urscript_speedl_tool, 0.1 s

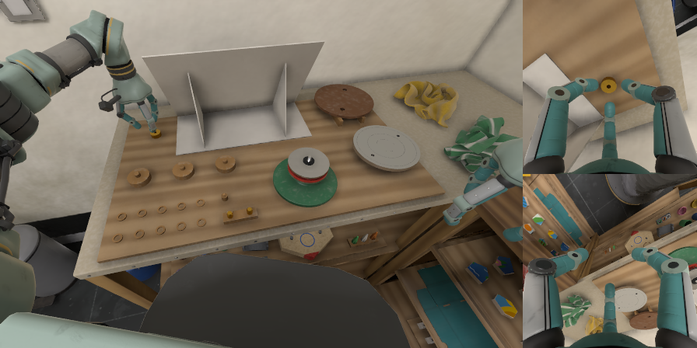R 334 308 178, 0 100 0, -66 0 76, 72, tips 0 -43 146, 38 22 146, -38 22 146. L -340 429 553, 0 100 0, -98 0 -21, 40, tips 0 28 147, 24 -14 147, -24 -14 147. Base. Head 8 50. Camera 1356, 0 77 64, 100 0 0

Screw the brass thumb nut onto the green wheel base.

speedl(in_tool([0.000, 0.000, 0.000, 0.00, 0.00, 0.00]), a=5) # right
rq_move(126) # right
set_thumb([0.000, 0.000, 0.000]) # right
set_index([0.000, 0.000, 0.000]) # right
set_middle([0.000, 0.000, 0.000]) # right
speedl(in_tool([-0.009, -0.012, 0.017, 0.00, 0.00, 0.00]), a=5) # left
rq_move(184) # left
set_thumb([0.000, 0.000, 0.000]) # left
set_index([0.000, 0.000, 0.000]) # left
set_middle([0.000, 0.000, 0.000]) # left
set_base([0.000, 0.000, 0.00])
set_head([0.00, 0.00])
